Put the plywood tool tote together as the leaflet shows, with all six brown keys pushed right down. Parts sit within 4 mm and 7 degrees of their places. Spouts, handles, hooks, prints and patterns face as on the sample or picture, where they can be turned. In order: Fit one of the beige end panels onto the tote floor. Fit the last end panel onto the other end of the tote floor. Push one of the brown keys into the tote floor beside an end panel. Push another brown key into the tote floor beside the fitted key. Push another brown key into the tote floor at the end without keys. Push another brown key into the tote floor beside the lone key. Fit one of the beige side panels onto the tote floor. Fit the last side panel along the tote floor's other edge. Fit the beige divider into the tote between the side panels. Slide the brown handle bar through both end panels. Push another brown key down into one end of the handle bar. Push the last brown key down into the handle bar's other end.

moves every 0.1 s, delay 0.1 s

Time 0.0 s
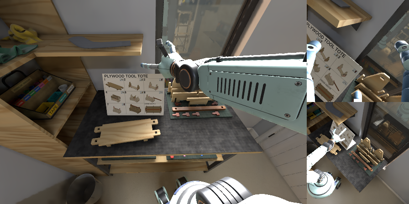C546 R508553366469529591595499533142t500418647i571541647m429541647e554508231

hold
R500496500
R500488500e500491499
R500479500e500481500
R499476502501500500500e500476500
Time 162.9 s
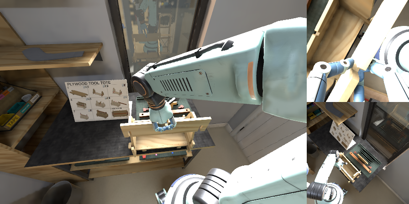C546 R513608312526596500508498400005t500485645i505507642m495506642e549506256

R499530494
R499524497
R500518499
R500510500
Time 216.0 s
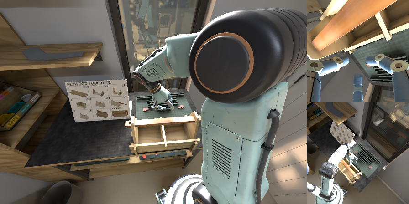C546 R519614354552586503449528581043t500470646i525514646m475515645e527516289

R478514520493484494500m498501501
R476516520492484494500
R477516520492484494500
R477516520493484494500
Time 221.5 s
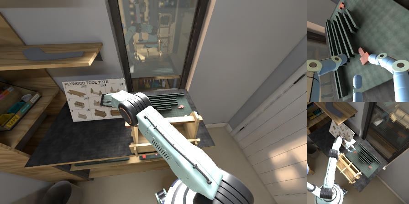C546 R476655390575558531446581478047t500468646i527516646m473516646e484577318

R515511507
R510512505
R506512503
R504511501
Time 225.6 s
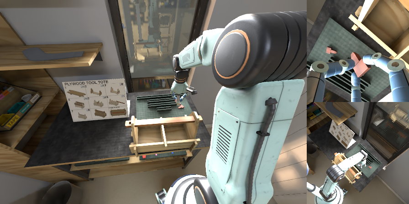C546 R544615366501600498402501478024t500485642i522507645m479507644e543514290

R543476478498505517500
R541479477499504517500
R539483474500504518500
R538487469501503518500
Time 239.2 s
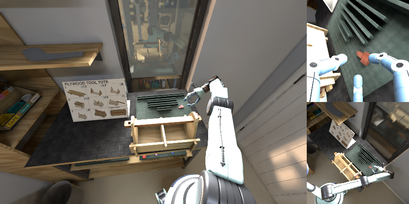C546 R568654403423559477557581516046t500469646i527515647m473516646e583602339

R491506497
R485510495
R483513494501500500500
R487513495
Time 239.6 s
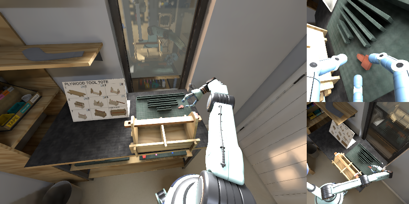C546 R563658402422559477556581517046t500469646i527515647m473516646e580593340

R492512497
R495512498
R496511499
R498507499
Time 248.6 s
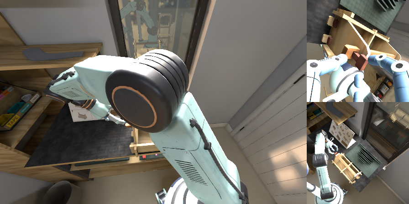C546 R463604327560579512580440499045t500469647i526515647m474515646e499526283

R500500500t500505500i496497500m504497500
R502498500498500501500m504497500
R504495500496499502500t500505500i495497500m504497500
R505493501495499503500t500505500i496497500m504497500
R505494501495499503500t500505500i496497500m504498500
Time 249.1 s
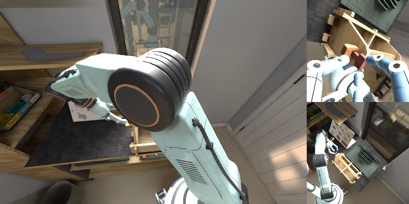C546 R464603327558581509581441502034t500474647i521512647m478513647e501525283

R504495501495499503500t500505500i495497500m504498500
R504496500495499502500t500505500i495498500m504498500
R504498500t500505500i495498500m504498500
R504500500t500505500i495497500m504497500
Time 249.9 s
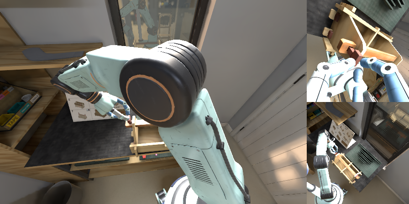C546 R467601327555583504583445507010t500487647i510506647m487507647e504523284

R500500500t500505500i495497500m505498500
Rt500505500i495497500m505497500
R500501500t500505500m505497500
R502507501t500503498i496497497m503498498
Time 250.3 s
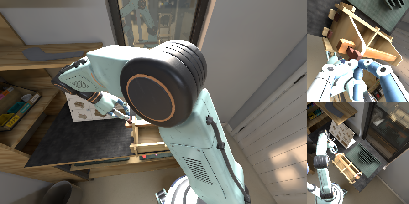C546 R467601327555583504583445507000t500492647i506504648m492505648e504523284

R503514502t500506497i492495495m507496496
R502517501
R501520500t500514493i481486488m517488489
R500521500t500508496i487489492m511490493
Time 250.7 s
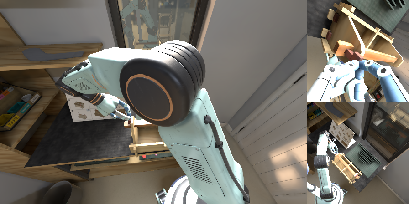C546 R468605328555583505583444507000t500495646i505507648m494507647e503524285

R500521501t500505498i490489494m508491495
R501523501
R501520501
R502514501t500504498m510489494
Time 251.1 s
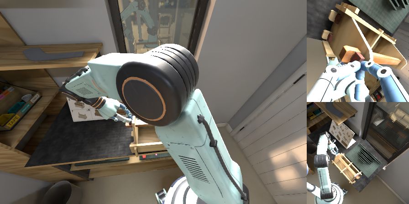C546 R467609328556583505582444507000t500498645i504510648m493510648e502525286

R502509501t500504497i490486492m511487493
R503506501t500505497i489485491m512487492
R502503501t500506497i487485491m513487492
R502503501t500505497i489487492m511489493
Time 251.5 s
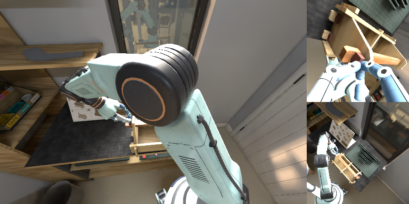C546 R468609328556583505582444507000t500497645i504509648m493509647e502524285

Rt500504498i491489494m509491495
R501504501
hold
R501503501i491491494
R500498501t500500499i496494496m504494496
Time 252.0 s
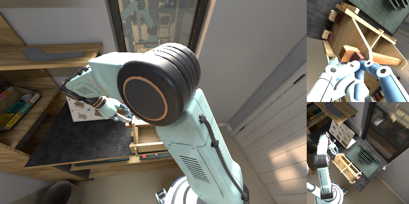C546 R468609328555583504583444507000t500496646i505507648m493507648e503524285

R498492500t500491500i505499498m496499498
R493488499t500486500i511503499m491504499
R488486498t500487501i511504500m491505500
R488489499m493504501
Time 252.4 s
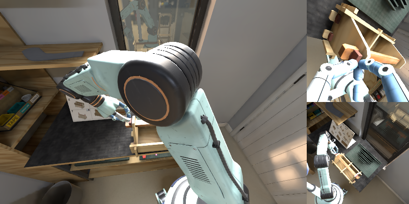C546 R466605327555583504583445507012t500485646i511507646m488507646e502524284

R491492500t500497500i504502500
R495496500
hold
hold
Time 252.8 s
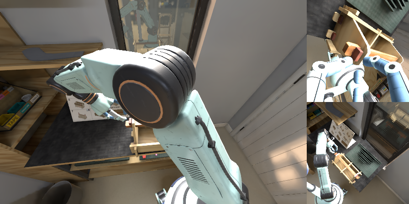C546 R462602327555583504583445507023t500480647i517510647m483510647e501525284

hold
R496493499t500488500i510506500m489506500
R491486499t500482500i515509500m484509500
R486481499
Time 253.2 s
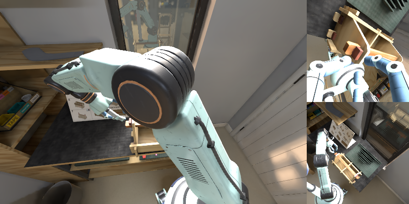C546 R461599327555583504583445507042t500469647i525514647m475514647e500526284

R482478498t500493500
R481477498
R482479498
R485483499
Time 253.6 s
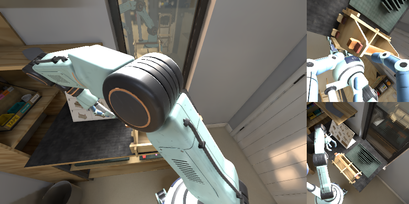C546 R453589326555583504583445507059t500462647i532519647m468519647e495529284

R490489499
R496494500
hold
hold
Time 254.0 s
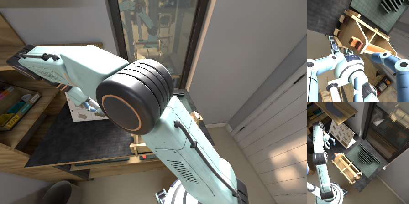C546 R450586326555583504583445507059t500462647i532519647m467519647e493530285

hold
hold
hold
hold
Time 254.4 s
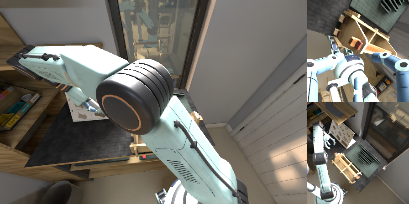C546 R450586326555583504583445507059t500462647i532519647m467519647e493530285

hold
hold
hold
hold
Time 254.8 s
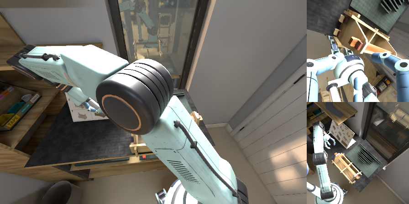C546 R450586326555583504583445507059t500462647i532519647m467519647e493530285

done
